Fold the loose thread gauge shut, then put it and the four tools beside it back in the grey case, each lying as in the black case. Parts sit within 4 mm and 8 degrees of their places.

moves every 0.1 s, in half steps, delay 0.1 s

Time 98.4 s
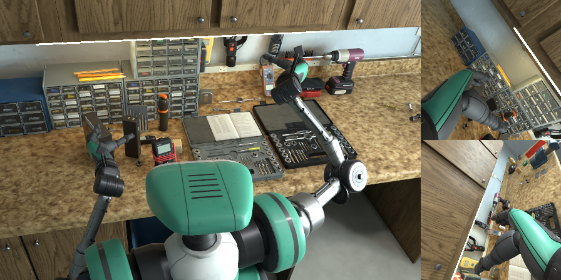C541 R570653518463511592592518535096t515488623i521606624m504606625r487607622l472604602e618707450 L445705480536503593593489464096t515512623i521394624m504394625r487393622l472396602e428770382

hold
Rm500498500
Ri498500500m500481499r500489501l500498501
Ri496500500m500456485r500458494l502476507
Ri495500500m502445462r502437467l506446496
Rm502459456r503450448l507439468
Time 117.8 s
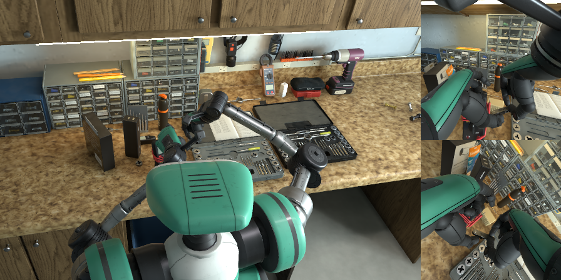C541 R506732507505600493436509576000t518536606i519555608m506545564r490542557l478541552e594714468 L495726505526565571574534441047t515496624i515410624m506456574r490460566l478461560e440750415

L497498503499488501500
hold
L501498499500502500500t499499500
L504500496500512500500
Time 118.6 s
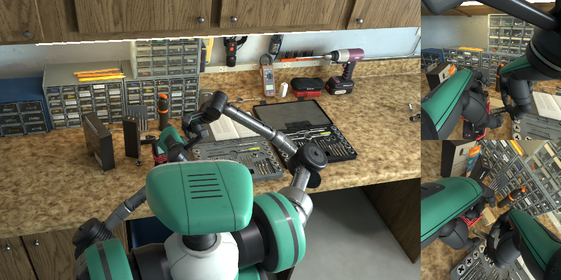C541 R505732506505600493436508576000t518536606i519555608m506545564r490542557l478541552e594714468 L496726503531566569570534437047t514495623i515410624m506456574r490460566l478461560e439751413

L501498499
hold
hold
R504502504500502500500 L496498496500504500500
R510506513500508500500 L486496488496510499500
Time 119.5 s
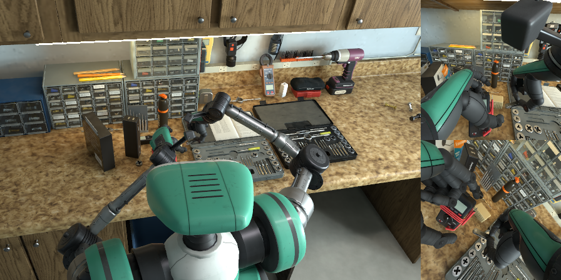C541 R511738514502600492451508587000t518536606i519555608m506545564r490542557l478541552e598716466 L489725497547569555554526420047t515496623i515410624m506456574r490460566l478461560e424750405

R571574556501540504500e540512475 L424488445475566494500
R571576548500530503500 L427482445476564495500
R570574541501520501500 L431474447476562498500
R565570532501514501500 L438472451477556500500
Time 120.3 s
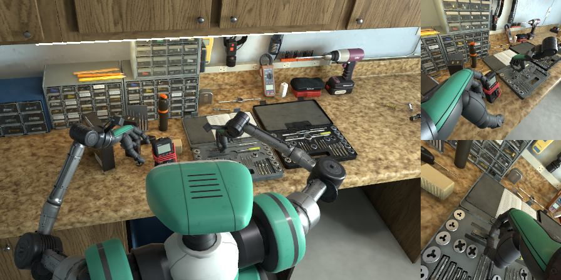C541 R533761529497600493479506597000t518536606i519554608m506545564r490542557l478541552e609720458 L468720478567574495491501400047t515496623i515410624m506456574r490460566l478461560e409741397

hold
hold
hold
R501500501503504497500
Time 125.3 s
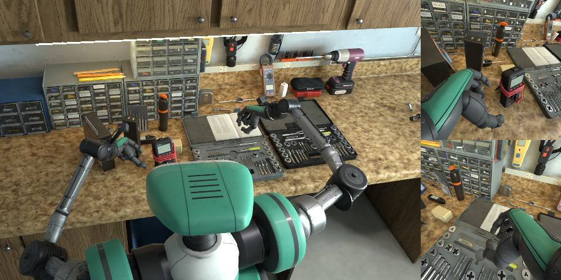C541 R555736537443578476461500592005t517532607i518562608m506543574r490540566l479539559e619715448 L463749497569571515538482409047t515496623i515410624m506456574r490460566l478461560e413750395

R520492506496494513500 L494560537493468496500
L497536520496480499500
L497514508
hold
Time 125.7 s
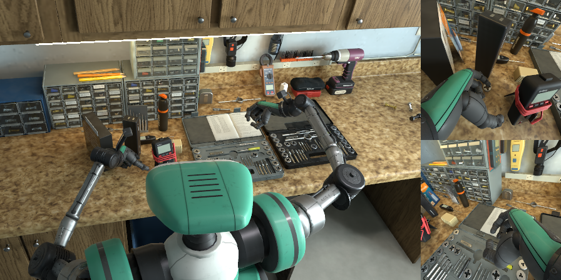C541 R557735537439574473459500591005t517532607i518562608m506543574r490540566l479539559e619716449 L462758503568570523551478417047t515496623i515410624m506456574r490460566l478461560e416753396

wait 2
L500500500
L501504501
L501508501
L501512501
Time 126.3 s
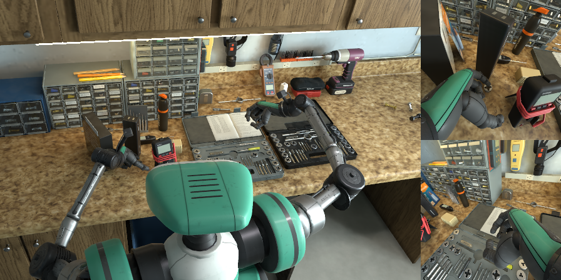C541 R557735537439575473459500591005t517532607i518562608m506543574r490540566l479539559e619716449 L462758503568570523551478417047t515496623i515410624m506456574r490460566l478461560e417753396

L501512501
L501512501
L500510500
L500510500
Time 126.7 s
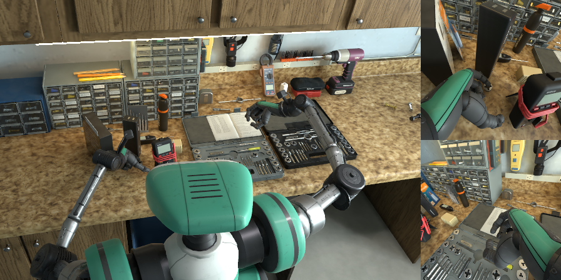C541 R557735537439575473459500591005t517532607i518562608m506543574r490540566l479539559e619716449 L462761504568570523551478417047t515496623i515410624m506456574r490460566l478461560e417754395

L500510500
L500510500
L500510500
L499510499
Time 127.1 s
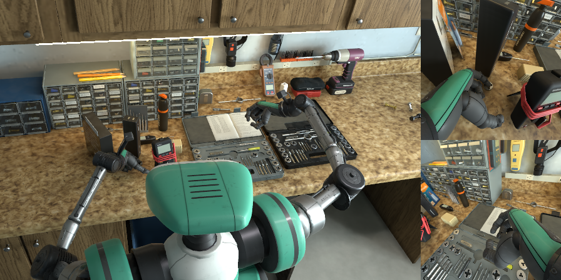C541 R557735537439575473459500591005t517532607i518562608m506543574r490540566l479539559e619716449 L462763504568570523551478417047t515496623i515411624m506456574r490460566l478461560e417755395

L500498500
hold
L500498500
hold
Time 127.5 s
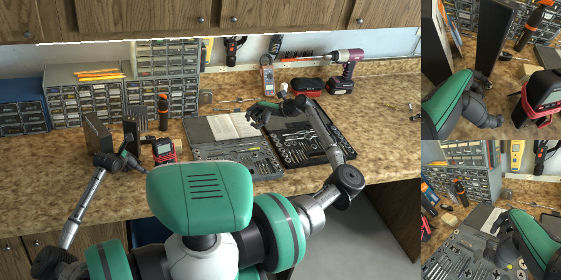C541 R557735537439575473459500591005t517532607i518562608m506543574r490540566l479539559e619716449 L462763504568570523551478417047t515496623i515411624m506456574r490460566l478461560e417755395

hold
hold
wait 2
L502500490
L503500480
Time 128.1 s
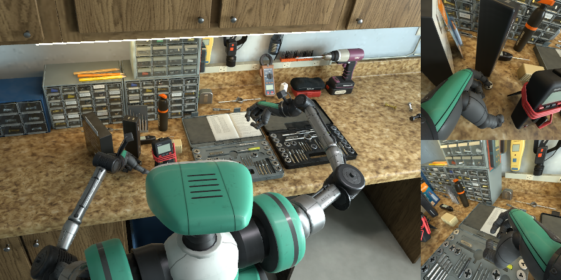C541 R557735537439575473459500591005t517532607i518562608m506543574r490540566l479539559e619716449 L462763503568570523551478417047t515496623i515411624m506456574r490460566l478461560e417755394

L505498470
L505498465i499500500
L505498462
L503500463
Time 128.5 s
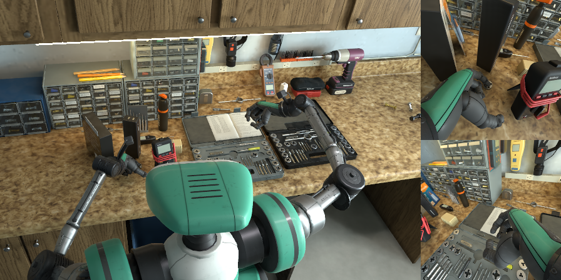C541 R557735537439575473459500591005t517532607i518562608m506543574r490540566l479539559e619716449 L462763497568570523551478417047t515496623i515410624m506456574r490460566l478461560e415757389

L505500465
L505500462
L505498462i501501500
L505498465
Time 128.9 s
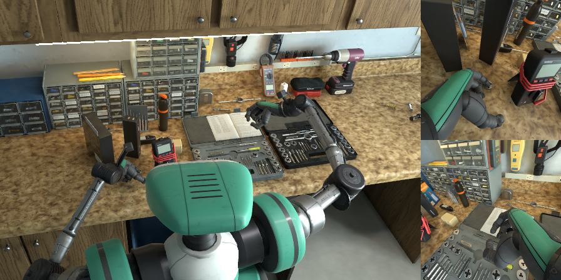C541 R557735537439575473459500591005t517532607i518562608m506543574r490540566l479539559e619716449 L463763490568570523551478417047t515496623i515410624m506456574r490460566l478461560e413758384

L505498470
L505494476
L503482486
L500472494
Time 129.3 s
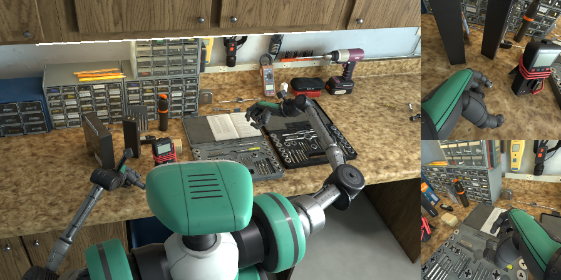C541 R557735537439575473459500591005t517532607i518562608m506543574r490540566l479539559e619716449 L464762484568570523551478417047t515496623i516411624m506456574r490460566l478461560e412758380

L499466499
L500470500
L500482500
hold
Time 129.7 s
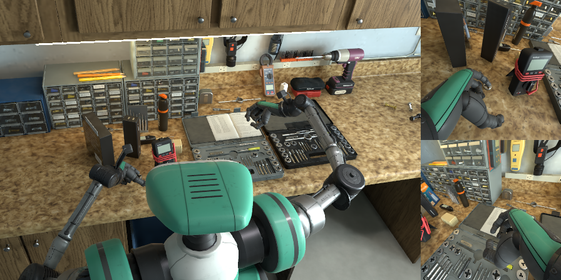C541 R557735537439575473459500591005t517532607i518562608m506543574r490540566l479539559e619716449 L464756484568570523551478417047t515496623i516411624m506456574r490460566l478461560e411757383

L500498500
hold
hold
L500496503500502500500t500497496i500505491
L497492508500506503500t500492489i500511483
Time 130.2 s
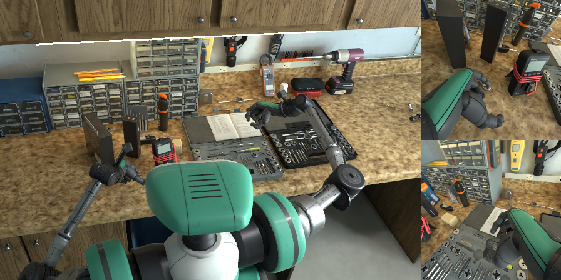C541 R557735537439575473459500591005t517532607i518562608m506543574r490540566l479539559e619716449 L464756484568570523551478417045t516495623i516413622m506456574r490460566l478461560e411756383

L493484521501520513500t501489484i501510485
L490478530501536524500t501489487i501508492
L491484531504546530500t500494493i500503498
L494500528505550531500i500503500
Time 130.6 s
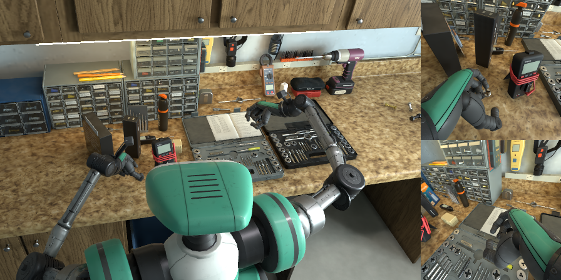C541 R557735537439575473459500591005t517532607i518562608m506543574r490540566l479539559e619716449 L462753489561579510534485407026t516482607i516425607m506456574r490460566l478461560e411751390

L497522523507552533500i500501500
L495536521511552531500t500495499i500505499m500500498r500500499l501500499
L494550523514550531500t500499500i500501500m500500501r500500501l501500500
L493554524515546527500t501496499i501504499m500500499r500500499l500500499
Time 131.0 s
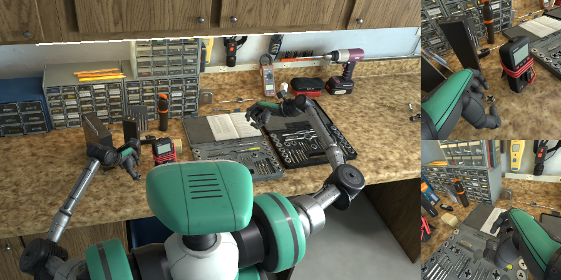C541 R557735537439575473459500591005t517532607i518562608m506543574r490540566l479539559e619716449 L461761494541591496498496400021t516479606i517428607m506456574r490460566l479461559e412747396

L493540518510532519500t501500501i500498501m500500501r500500501l500500501
L494522508506518509500
L499506501
Lt500501500
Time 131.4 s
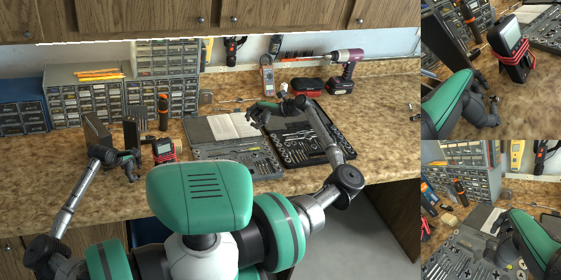C541 R557735537439575473459500591005t517532607i518562608m506543574r490540566l479539559e619716449 L459766495535594494486499401022t517479607i517427608m506456574r490460567l479461560e413747397

hold
L500500500
hold
L500502500501500501500
L500506500
L501510501501500501500
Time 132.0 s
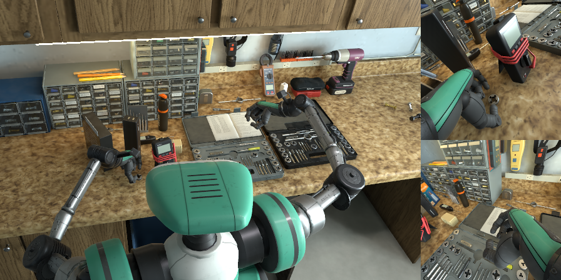C541 R557735537439575473459500591005t517532607i518562608m506543574r490540566l479539559e619716449 L459766496534594495486500401022t517479607i517427608m506456574r490460567l479461560e413748397

L501510501
L500510500
L500510500
L499512499
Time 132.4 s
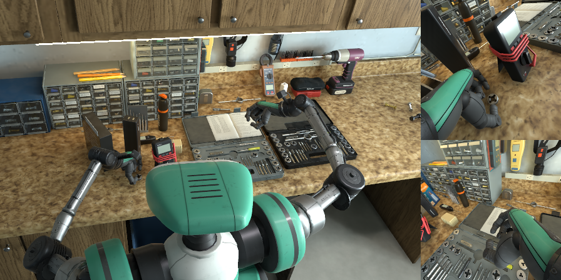C541 R557735537439575473459500591005t517532607i518562608m506543574r490540566l479539559e619716449 L460768496534594495486500401022t517479607i517427608m506456574r490460567l479461560e413748397

L500510500
L500510500
L500510500
L501510499
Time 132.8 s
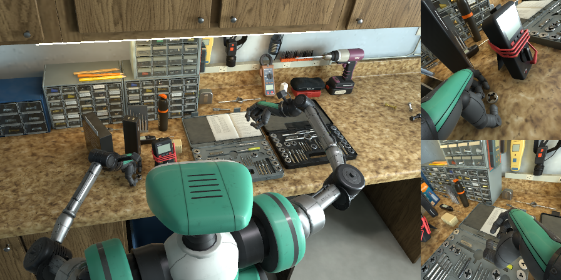C541 R557735537439575473459500591005t517532607i518562608m506543574r490540566l479539559e619716449 L460771496534594495486500401022t517479607i517427608m506456574r490460567l479461560e414749396

L500498500
hold
L500498500
hold
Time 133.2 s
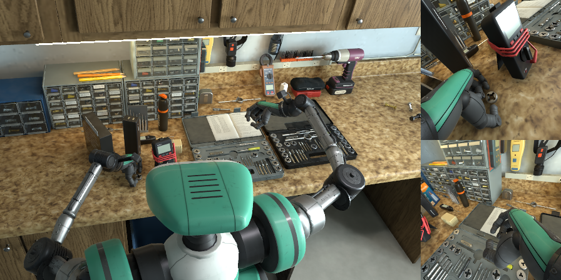C541 R557735537439575473459500591005t517532607i518562608m506543574r490540566l479539559e619716449 L460771496534594495486500401022t517479607i517427608m506456574r490460567l479461560e414749396

hold
hold
L500496500t500497500i500502500
L500494500t500495500i500505500
Lt500495500i500505500
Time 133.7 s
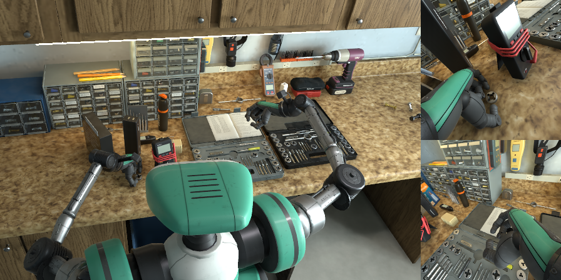C541 R557735537439575473459500591005t517532607i518562608m506543574r490540566l479539559e619716449 L460770496534594495486500401018t517476607i517430608m506456574r490460567l479461560e414749396

Li500505500
Li501505500
Lt500499500i500505500
Lt501498500i501505500
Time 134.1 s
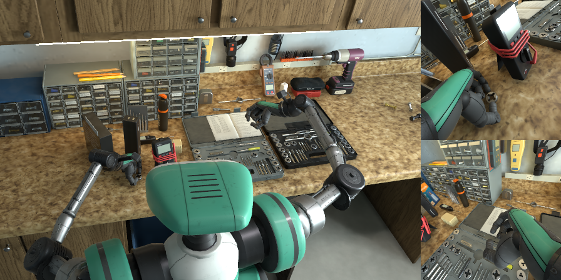C541 R557735537439575473459500591005t517532607i518562608m506543574r490540566l479539559e619716449 L460770496534594495486500401013t517474607i518435608m506456574r490460567l479461560e414749396

Lt501497500i501505500
Lt500500499i500501499
Lt499498498i500503498m500500499r500500498l500500499
Lt500495498i501505497m500500497r500500497l501500497
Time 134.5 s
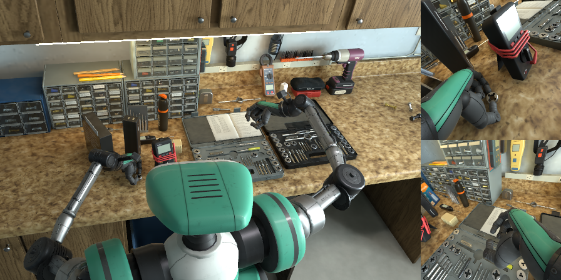C541 R557735537439575473459500591005t517532607i518562608m506543574r490540566l479539559e619716449 L460770496534594495486500401011t517473606i518437608m506456574r490460566l479461559e414749397

Lt500494498
Lt500494498i501507497m500500497r500500497l501499497
Lm500500497r500500497l501500497
L500496500m500500497r500500497
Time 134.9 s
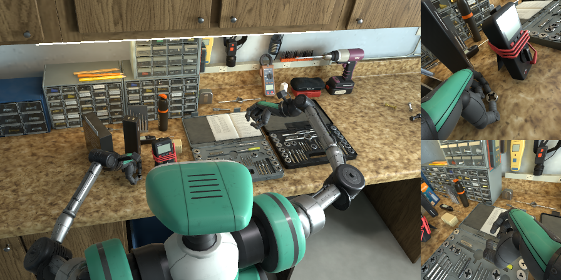C541 R557735537439575473459500591005t517532607i518562608m506543574r490540566l479539559e619716449 L460770496534594495486500401010t517472606i518436608m506456570r490460562l479461556e414749397

L500486497m500500497r500500497l500500498
L501470496
L510454482500492500500m500500497r500499497l500500498
L526444461500484500500
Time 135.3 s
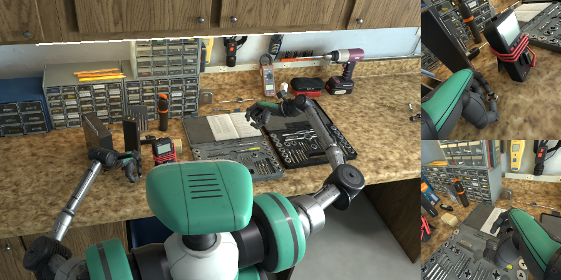C541 R557735537439575473459500591005t517532607i518562608m506543574r490540566l479539559e619716449 L460765495534594496488500401010t517471607i518436608m506456567r490460559l479461554e413748397

L542436437500472500500m500500497r500499498l500499498
L555430422500458500500
L569436416500450500500
L579456418500448500500m500499499r499499499l500499499
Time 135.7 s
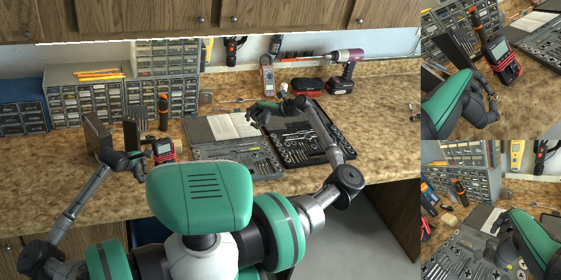C541 R557735537439575473459500591005t517532607i518562608m506543574r490540566l479539559e619716449 L470752481534594505514501401010t517471607i518436608m506456564r490459557l478460552e411748394

L590480429499456499500
L598504443497468500500
L585514462499484501500r500498499l500499500
L557514478499494501500
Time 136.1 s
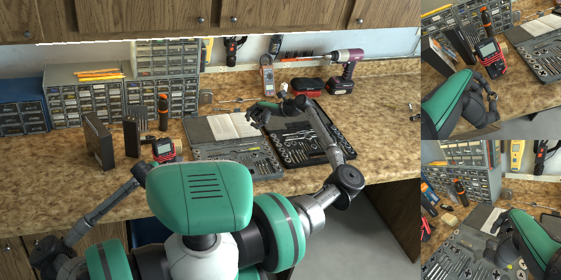C541 R557735537439575473459500591005t517532607i518562608m506543574r490540566l479539559e619716449 L488751469532594513537501407010t517471607i518436608m506455563r490458556l478459551e419751401

L526506492
L509502497t500497498i501506497
Lt500499498i501504498m500500501r500501501
Lm500500502r500501502l501501501
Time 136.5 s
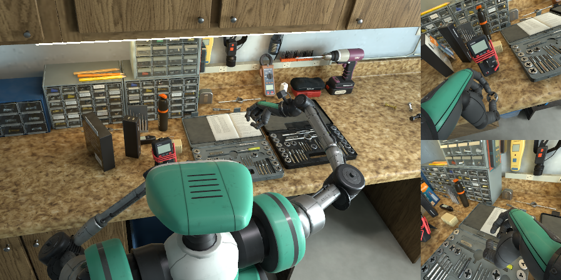C541 R557735537439575473459500591005t517532607i518562608m506543574r490540566l479539559e619716449 L491752468532594513537500407010t517472607i518436608m506455564r490457556l478458551e421751402

Lt500499499r500501502l501501502
Lm500501502r500501502
B500495498
B501485494
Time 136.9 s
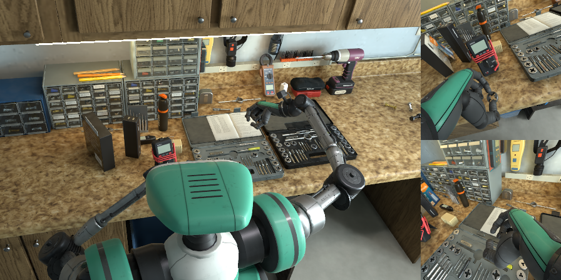C541 R558734537439575473459500591005t517532607i518562608m506543574r490540566l479539559e619716449 L492752468532594513537500407010t518472607i518437608m506456566r490459559l478459553e421751402

B502474490
B502464486
B502456482
B503448479
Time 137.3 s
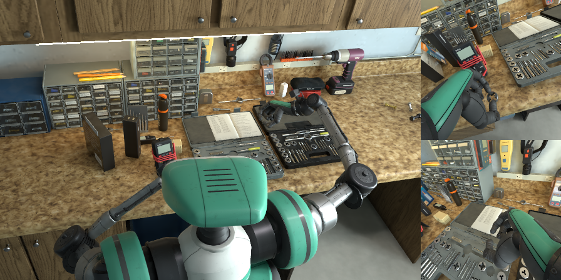C541 R576735542438575475462500593005t517532607i518562608m506543574r490540566l479539559e634716452 L507752475532594511534500406010t518472607i518437608m506456566r490459559l478459553e435751412

B503444477
B503441476
B503441476
B503443477
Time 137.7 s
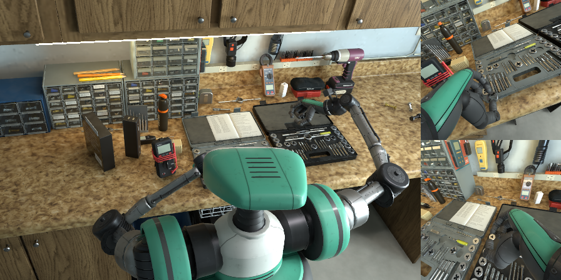C541 R608735548437575479468500595005t517532607i518562608m506543574r490540566l479539559e660716454 L535752486533594509527500404010t518472607i518437608m506456566r490459559l478459553e458751428

B503447479
B502453481
B502461484
B502471488
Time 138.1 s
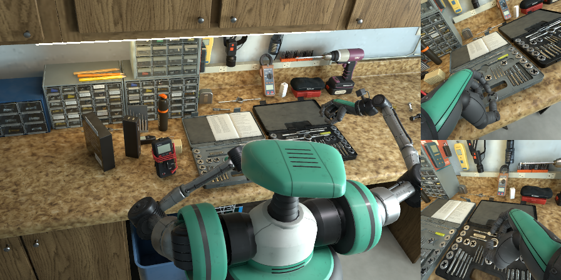C541 R637735552435574483474500597005t517532607i518562608m506543574r490540566l479539559e681716455 L561752494533594507522500402010t518472607i518437608m506456566r490459559l478459553e479751439

B502482493
hold
hold
hold
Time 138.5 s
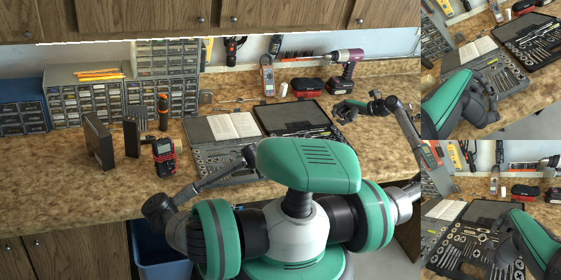C541 R640735552435575483475500597005t517532607i518562608m506543574r490540566l479539559e686716455 L564752495533594507521500402010t518472607i518437608m506456566r490459559l478459553e484751442

hold
hold
hold
hold
